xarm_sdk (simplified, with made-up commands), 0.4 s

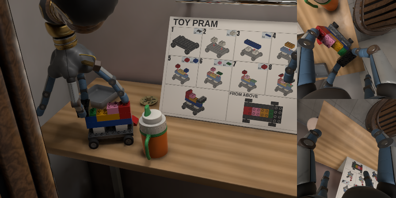R 603 -336 220, 0 0 -100, 0 100 0, 195, tips 0 -110 179, 109 0 179, 0 109 179, -109 0 179. L 384 265 120, 4 -4 -100, -76 -65 -1, 57, tips 0 37 178, 116 0 177, 0 -40 178, -123 0 175. Base. Camera -314 -594 716, 66 58 -48, 62 -78 -10
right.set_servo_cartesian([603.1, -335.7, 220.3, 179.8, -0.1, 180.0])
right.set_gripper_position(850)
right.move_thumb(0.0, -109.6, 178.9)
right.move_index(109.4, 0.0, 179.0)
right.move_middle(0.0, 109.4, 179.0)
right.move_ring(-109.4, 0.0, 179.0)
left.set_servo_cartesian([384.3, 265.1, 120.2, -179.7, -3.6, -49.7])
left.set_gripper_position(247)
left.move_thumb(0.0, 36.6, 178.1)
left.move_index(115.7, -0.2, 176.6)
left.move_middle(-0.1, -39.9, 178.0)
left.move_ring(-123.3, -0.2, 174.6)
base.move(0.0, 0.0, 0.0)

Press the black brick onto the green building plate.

right.set_servo_cartesian([603.3, -335.6, 220.2, 179.8, -0.1, 180.0])
left.set_servo_cartesian([383.4, 264.7, 110.9, -179.7, -3.6, -49.7])
left.set_gripper_position(183)
left.move_thumb(0.0, 14.7, 167.2)
left.move_index(115.3, -0.1, 176.8)
left.move_middle(0.9, -6.7, 161.8)
left.move_ring(-129.9, -0.1, 169.8)
